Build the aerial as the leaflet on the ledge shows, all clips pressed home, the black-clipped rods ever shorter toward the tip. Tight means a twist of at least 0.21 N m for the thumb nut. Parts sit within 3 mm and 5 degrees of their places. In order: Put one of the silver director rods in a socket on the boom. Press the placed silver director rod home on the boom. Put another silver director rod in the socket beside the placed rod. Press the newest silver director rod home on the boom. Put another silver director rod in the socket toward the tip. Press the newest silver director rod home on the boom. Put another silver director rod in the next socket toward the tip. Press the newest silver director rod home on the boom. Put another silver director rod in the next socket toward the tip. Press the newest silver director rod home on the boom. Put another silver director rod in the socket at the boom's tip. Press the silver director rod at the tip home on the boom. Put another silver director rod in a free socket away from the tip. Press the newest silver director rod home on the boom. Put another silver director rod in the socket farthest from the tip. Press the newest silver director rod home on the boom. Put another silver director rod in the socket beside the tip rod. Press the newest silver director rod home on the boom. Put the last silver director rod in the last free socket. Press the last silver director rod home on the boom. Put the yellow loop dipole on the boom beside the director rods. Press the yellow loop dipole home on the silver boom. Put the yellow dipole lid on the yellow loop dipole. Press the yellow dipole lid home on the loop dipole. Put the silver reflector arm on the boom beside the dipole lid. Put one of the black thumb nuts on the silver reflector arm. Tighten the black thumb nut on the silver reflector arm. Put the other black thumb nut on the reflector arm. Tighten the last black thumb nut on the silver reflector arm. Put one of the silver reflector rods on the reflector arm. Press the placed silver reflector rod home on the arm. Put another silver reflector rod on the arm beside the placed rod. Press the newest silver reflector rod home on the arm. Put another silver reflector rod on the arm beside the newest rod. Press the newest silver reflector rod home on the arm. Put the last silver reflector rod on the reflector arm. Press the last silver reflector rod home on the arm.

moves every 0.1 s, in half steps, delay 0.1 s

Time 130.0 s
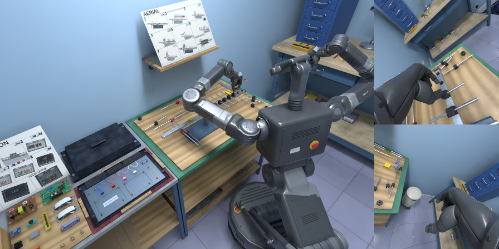C541 R668660549498600509480491598044t515504625i515581626m506544575r490540566l478539560e737656499 L565688551500600500423500436008t514467623i516433625m506456574r490460566l478460560e494659483

R429570525498494500500t500508499i500495500 L469452471502476498500t501507501
R425572527498494500500t500511500i500495500 L459466464502468498500
R421570529498492500500t500512500 L450474458502464498500
R419566529498492498500t499500500i500498500 L446476454502462498500
R417566527496492498500t500504500i500493499m500500498r500500499l500500499 L440470448502462498500
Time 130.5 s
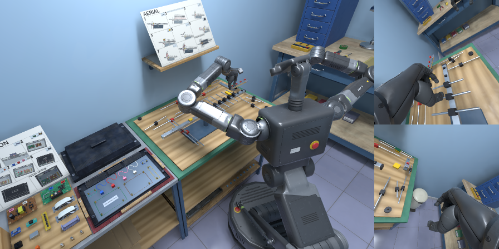C541 R650677556498600507474493596028t515516624i515574626m506544575r490540566l478539560e732654507 L556679543501600502441502419015t515474624i516432625m506456574r490460566l478460560e488655473

R417564527496490500500t500501500i500499500m500500499r500501500 L436464446502462498500e471486425
R419568529496490500500t500505500 L430456441504462498500
R423570529498492500500t500502500i500501500m500500501 L425454435504462500500
R425572529498492500500t500507499i500493499m500500499r500500499l501500499 L421460433504462500500
R425568529498492500500t500501500i500499500m500500501r500499500l501500500 L421468435502462500500
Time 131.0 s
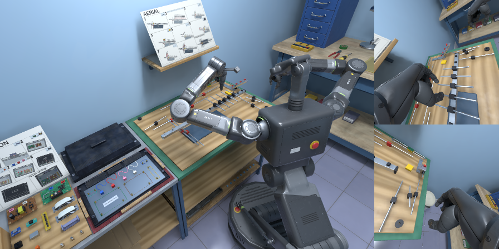C541 R629695563499600503467497594024t515518624i515572625m506544574r490541566l478539559e717651523 L538669528502600506473506404015t515474624i516432625m506456574r490460566l478460560e481653452

R427564529498494500500t500501500i500503500 L423472435502462500500
R429554527498494500500m500500501 L427472435502462500500
R437544520500494500500 L431468435502462500500
R447538516500496500500 L435464434502464500500
R458534514500498500500 L442462438500466502500
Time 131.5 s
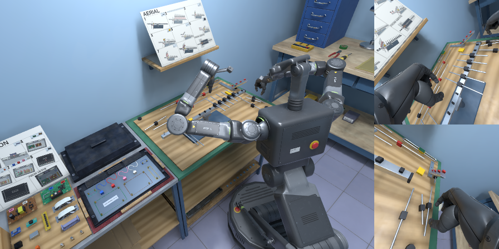C541 R610710570500600500461500592023t515520624i516573625m506544574r490540566l479539559e700655535 L518661511500600509508509401015t515474624i516432625m506456574r490460566l478460560e477658434

R468530511500498500500e467510517 L450464444500468502500
R484522507e480504509 L460468453500474502500e501500476
R494516502 L466474459500478502500
L475482467500482500500
L483494475500486500500
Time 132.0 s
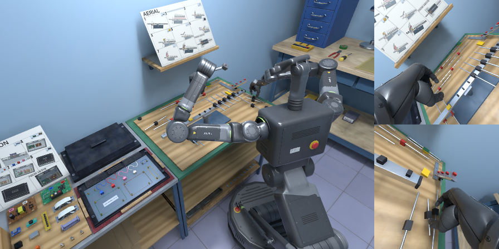C541 R604717572500600500460500592023t515521624i515573625m506544574r490540566l479539559e692657539 L506653498497599510533510406015t515474624i516432625m506456574r490460566l478460560e477660425

hold
L500498496
hold
hold
R502498498
hold
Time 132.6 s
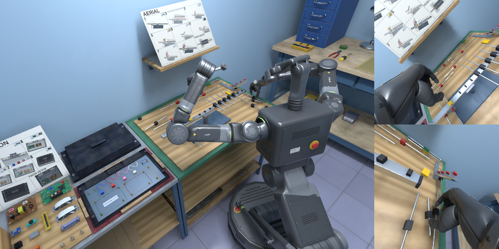C541 R604717572500600500460500592023t515521624i515573625m506544574r490540566l479539559e692657539 L504653496497599510537510407015t515474624i516432625m506456574r490460566l478460560e477661424

L504498500
R504500498 L506498500
hold
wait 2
R502508498500498500500
R502518498
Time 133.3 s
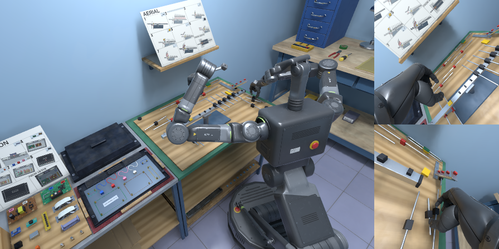C541 R604717572500600500460500592023t515521624i515573625m506544574r490540566l479539559e693657539 L504653496497599510536510407015t515474624i516432625m506456574r490460566l478460560e477660424

R504526500
R504526500
R502522498
R502518498t500503500i500498500
R502514498500498500500t500505500i500496500
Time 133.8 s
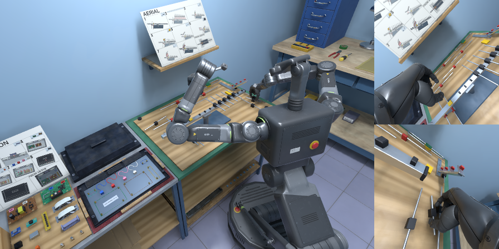C541 R604724572500600500459500591023t515521624i515573625m506544574r490540566l479539559e692661540 L504653496497599510536510407015t515474624i516432625m506456574r490460566l478460560e477661424

R502510500t500505500
R502504500t500504500i500496500
Rt500504500i500496500
Rt500504500i500496500
Rt500504500i500496500
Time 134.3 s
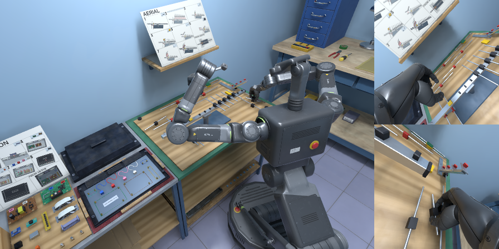C541 R604726572500600500458500591014t515527624i516568625m506544574r490540566l479539559e692662540 L504653496497599510536510407015t515474624i516432625m506456574r490460566l478460560e477661424

Rt500503499i500496499
Rt501508498i501492498m500500497r500500497l500500498
Rt501512496i502488496
R502494498i501489497m500500497r500500497l500500497
R502488498t501512497i501488497m500500497r500500497
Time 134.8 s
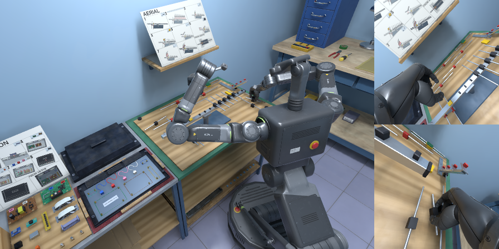C541 R604726572500600500458500591011t515529624i516566625m506544572r490540564l479539557e692662540 L504653496497599510536510407015t515474624i516432625m506456574r490460566l478460560e477661424

R502478498m500500497r500500497l501501498
R500470498500502500500m500500497r500500497l501501498e498482498
R498458498500506500500m500500497r500500497l500501498e494476498
R494450498500508500500e486472499
R484438495500514500500t500513497m500500497r500501497l500500498e478462499
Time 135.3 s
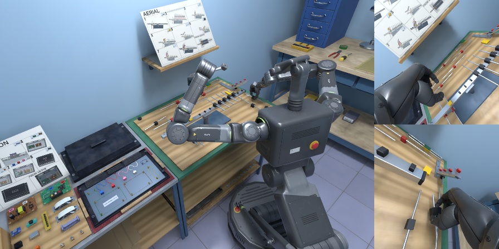C541 R604719571500600500461500592011t515529624i515566625m506544567r491540559l479541554e692659540 L504653496497599510537510407015t515474624i516432625m506456574r490460566l478460560e477661424

R474432491500520500500
R463426485500518500500
R457422480500514500500t501512497i502487497m500501498r499501499l500501499
R455418478500512500500
R455420476500514500500e442452492
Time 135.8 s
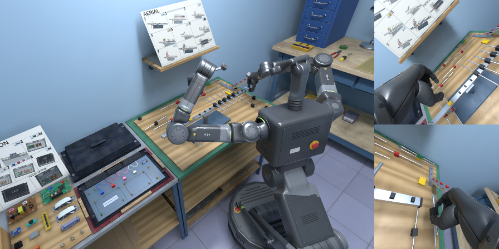C541 R594700568500600500474500597011t515529624i515566625m506544563r490541557l479541552e682649540 L504653496497599510537510407015t515474624i516432625m506456574r490460566l478460560e477661424

R451438474500514500500r500502499e436454490
R447458474502514500500
R453482478502512500500
R463500483500510500500
R478508491
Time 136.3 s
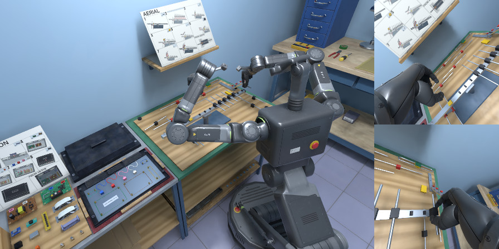C541 R581689562501600500486500599011t515529624i516566626m506545563r490543556l478542551e666639538 L504653496497599510537510407015t515474624i516432625m506456574r490460566l478460560e477660424

R492508494500504500500
R500506498
R502504498
hold
hold
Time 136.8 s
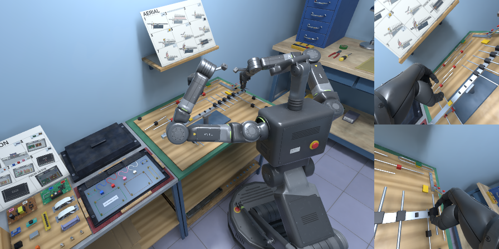C541 R579691561501600500489500599011t515529624i516566626m506545563r490543556l478542551e661640538 L505653496497599510536510407015t515474624i516432625m506456574r490460566l478460560e477660424

hold
R504504498500496502500
R502510498500494502500
R502512500
R502508500
R502506498
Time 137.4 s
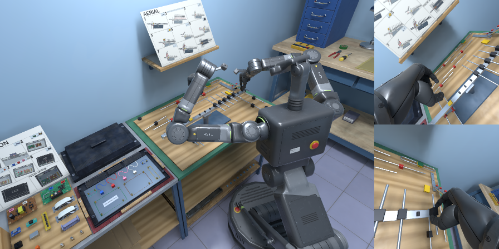C541 R579693561500600500486500599011t515529624i516566626m506545563r490543556l478542551e662641539 L505653496497599510536510407015t515474624i516432625m506456574r490460566l478460560e477660424

R502506498
R504506498
R504506498
hold
R502502498
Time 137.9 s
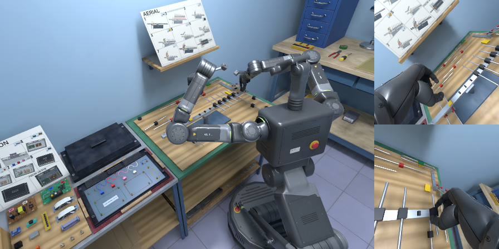C541 R579695561500600500486500599011t515529624i516566626m506545563r490543556l478542551e662642539 L504653496497599510536510407015t515474624i516432625m506456574r490460566l478460560e477660424

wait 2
R502500500t501509497i501490497
R502502500t500503499i500497499
R502500498t500499500i500501500
R502496498t500499500i500502500
R502488498t500498500i500502500
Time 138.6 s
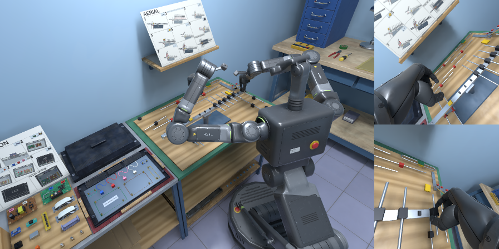C541 R579696561500600500486500599013t515528624i515567625m506545563r490543556l478542551e662642539 L504653496497599510536510407015t515474624i516432625m506456574r490460566l478460560e477660424

R502480500t500498500i500502500
R502476502t500494500i500505500m500500502r500499501l500499501e500482492
R502478506t500498500i500501500m500499505r500499502l501498503e496488494
R501484514m500498507r500498506l500498506e498496498
R499494522m500499507r500499504
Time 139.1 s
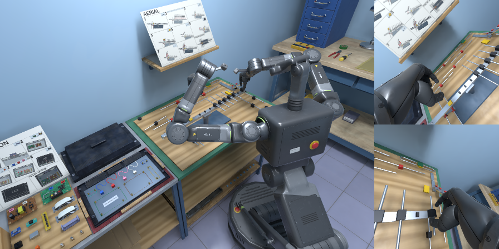C541 R579692562500600500486500599020t515523624i515572625m506544565r490542557l478540552e662640538 L504653496497599510537510407015t515474624i516432625m506456574r490460566l478460560e477660424

R499496524500500502500m500500506l500500502
R499502520m500500502r500500502l501500502
R501502514m500500502
R502506504r500500502
R502508500r500500502l500500502
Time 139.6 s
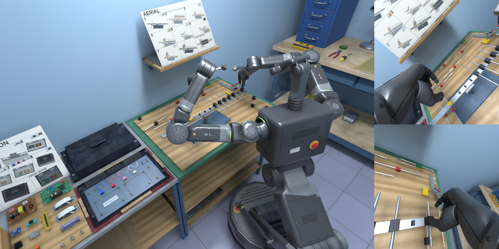C541 R578692567500600500486500599017t515524624i515570625m507543573r490541563l479539558e662642539 L504653496497599510536510407015t515474624i516432625m506456574r490460566l478460560e477660424

R502514500m500501501r500500502l500500501
R502522502r500500502
R502528502
R502534500
R502538498t501500501
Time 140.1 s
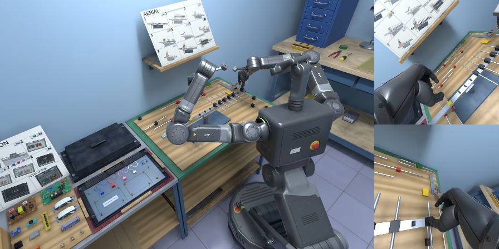C541 R577692567499600500486500599018t514524624i515570625m507544574r490541565l479539559e662642539 L505653495497599510536511407015t515474624i516432625m506456574r490460566l478460560e477660424

R506538502
R508538508
R504538512t503498502
R496538512t502498502
hold
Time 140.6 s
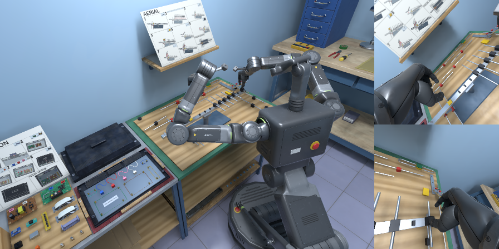C541 R578692567498600499486501599018t515523624i515570625m507544574r490541565l479539559e662643540 L505653495497599510536511407015t515474624i516432625m506456574r490460566l478460560e477660424

R498540504
hold
Rt505503501
R502538502t505504501
R506526496t506504501
R508514494t506505501
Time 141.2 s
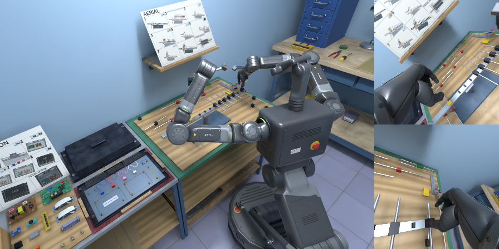C541 R577692568498600498486502599021t513521625i515570625m507544574r490541565l479539559e661643540 L505653495497599510536511407015t515474624i516432625m506456574r490460566l478460560e477660424

R508496496t506503500e504486494
R506478498t505500500i500502500e502482492
R512468500504492500500t503497500e516484493
R524470501502484500500t498496499i500502500
R538494505502476502500t496497499
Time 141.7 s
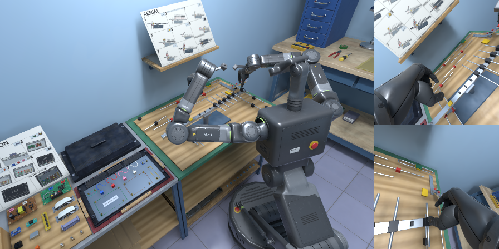C541 R579688568500600499482501598019t519523625i515572625m507544574r490541565l479539559e665640539 L504653496497599510537510407015t515474624i516432625m506456574r490460566l478460560e477660424

R544516510500468502500
R544532512500464500500t498499500
R542538510500464500500
R540544508500462500500
R538546509500462500500e560536498
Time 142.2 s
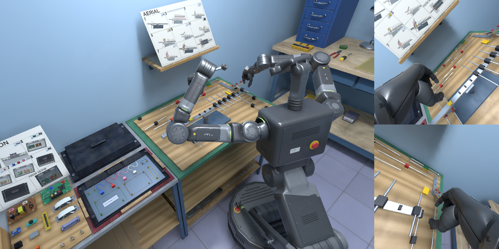C541 R589693570500600500457500590022t515521624i515573625m507544574r490541565l479539559e679647540 L505653496497599510536510407015t515474624i516432625m506456574r490460566l478460560e477660424

R540548508500462500500
R542550508500464500500
R546548512500464502500
R549544516500462502500
R543536518500464500500
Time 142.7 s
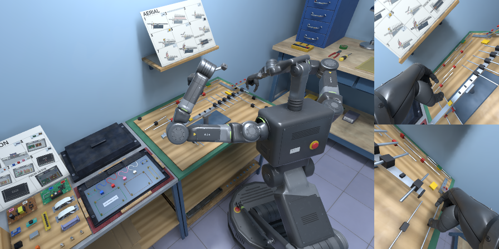C541 R600707573499600500427500568022t515521624i515573625m507544574r490541565l479539559e697660538 L504653496497599510536510407015t515474624i516432625m506456574r490460566l478460560e477661424

R533526519500466500500
R521518515500470500500
R515514513502474500500
R508514510502480500500
R504514508500484500500
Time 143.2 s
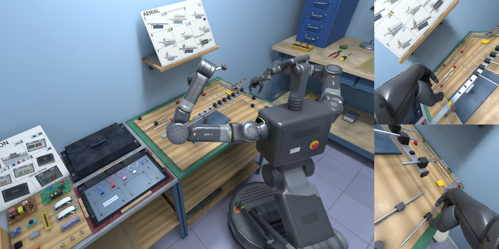C541 R606713578499600500412500547022t515521624i515573625m507544574r490541565l479539559e701665537 L505653496497599510536510407015t515474624i516432625m506456574r490460566l478460560e477661424

R502516506500490500500
R500516502500494500500e496502502
hold
R502500498
hold
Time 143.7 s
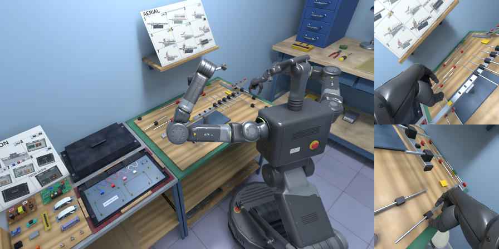C541 R607717579499600500408499539022t515521624i515573625m507544574r490541565l479539559e700667538 L505653496497599510536510407015t515474624i516432625m506456574r490460566l478460560e477661424

hold
R502510498
R502520498
R504524498
R504524498
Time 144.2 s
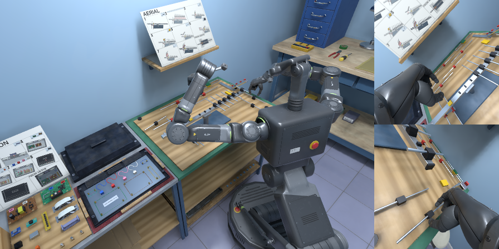C541 R607719579500600500408500539022t515521624i515573625m507544574r490541565l479539559e700668538 L505653496497599510536510407015t515474624i516432625m506456574r490460566l478460560e477661424

R502522498
R502518498t500503500i500497500
R502512500t500505500i500495500
R502510500t500505500i500495500
Rt500505500i500495500
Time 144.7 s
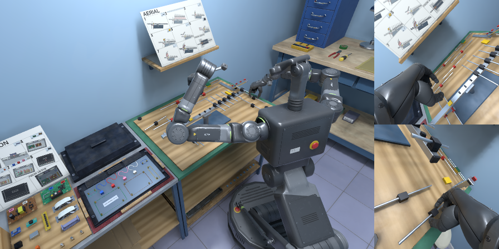C541 R607725579500600500408500539018t515523624i515570625m507544574r490541565l479539559e701671538 L505653496497599510536510407015t515474624i516432625m506456574r490460566l478460560e477661424

R500502498t500504500i500495500
Rt499500500i500499500
Rt500505499i500495499m500500499
Rt501510497i501491497m500500497r500500497l500500498
Rt502513496i502487496l501500497
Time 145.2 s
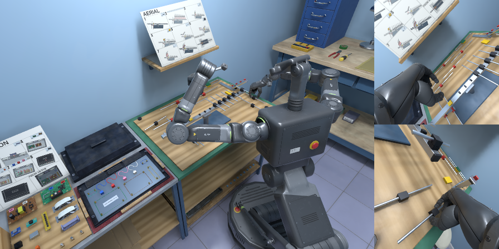C541 R607726579499600500408499539013t515527624i515566626m507544574r490541565l479539559e700671538 L505653496497599510536510407015t515474624i516432625m506456574r490460566l478460560e477661424

Rm500500497r500500497
R502492498t501513497m500500497r500500497l501501497
R502486498i501488497m500500497
R504476498500502500500m500500497r500500497l500500498
R506466498500504500500m500500497r500500497l500500498
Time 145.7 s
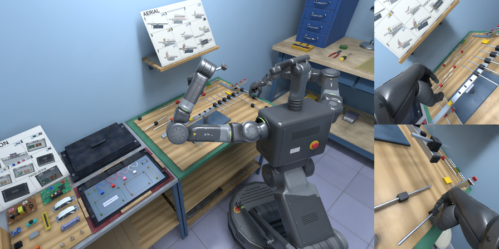C541 R607724579500600500408500539011t515528624i515565625m507544569r490541560l479540555e700671538 L505653496497599510536510407015t515474624i516432625m506456574r490460566l478460560e477661424

R508454496500506500500
R512444492500510500500m500500497r499501498l500501498
R514432489500514500500e512462490
R514422487500518500500m500500497l500501498e512454488
R507410484500522500500m500501498r500501499
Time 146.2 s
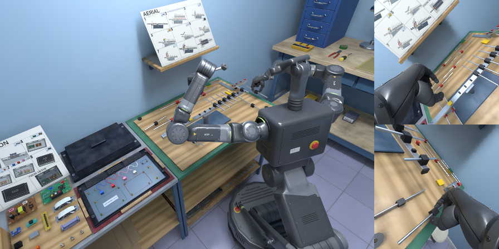C541 R609710577500600500412500547011t515528624i515565625m507544565r490541557l479541552e703665536 L505653496497599510536510407015t515474624i516432625m506456574r490460566l478460560e477661424

R497404484500526500500
R475402485500524500500
R459412488500518498500
R448430494e444456512
R444452496e444466512
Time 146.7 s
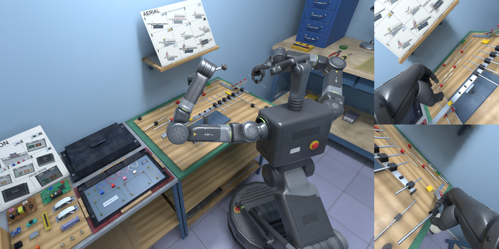C541 R604687574500600500423500563012t515528624i515565625m507545563r490542556l478541551e699653536 L505653496497599510536510407015t515474624i516432625m506456574r490460566l478460560e477661424

R450472500e452476510
R460484502
R480490503
R494494500500498502500
hold
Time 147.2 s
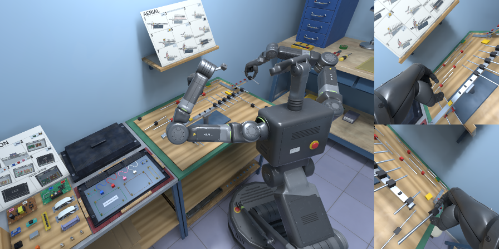C541 R593682574501600500423501563012t515528624i515565625m507545563r490542556l478541551e687647538 L504653496497599510537510407015t515474624i516432625m506456574r490460566l478460560e477660424

R504498498
hold
hold
B499500503
B498500512
B496500526
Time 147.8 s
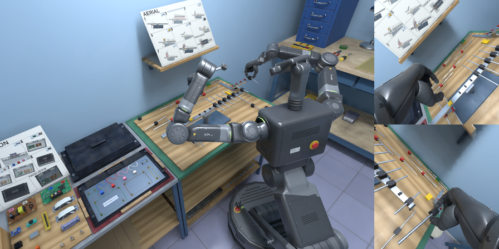C541 R593682574500600500422500563012t515528624i515565625m507545563r490542556l478541551e687647538 L504653496497599510537510408015t515474624i516432625m506456574r490460566l478460560e478660424

B494499541
B492499552
B490499562
B489499569
B488499574
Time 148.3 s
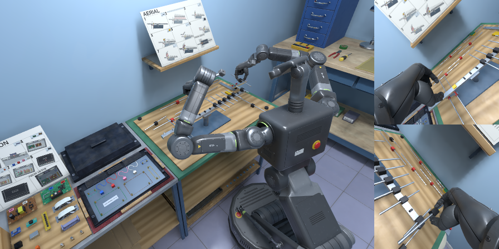C541 R570682564500600500412500547012t515528624i515565625m507545563r490542556l478541551e666647546 L497653471495599509553510416015t515474624i516432625m506456574r490460566l478460560e484661391

B488499577
B488499577
B488499572
B489499566
B491499557
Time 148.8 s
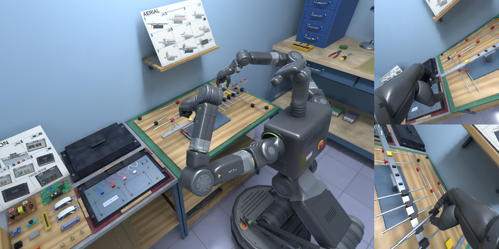C541 R541682543500600500403500524012t515528624i515565625m507545563r490542556l478541551e642647550 L493653435493599508572510431015t515474624i516432625m506456574r490460566l478460560e499660358

B493499548
B495500535
B497500521
hold
hold
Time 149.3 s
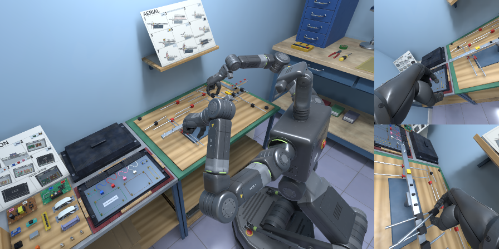C541 R526682527500600500400500509012t515528624i515565625m507545563r490542556l478541551e624647549 L496653412492599507582510443015t515474624i516432625m506456574r490460566l478460560e514660338

hold
hold
hold
R504494498
R502488500
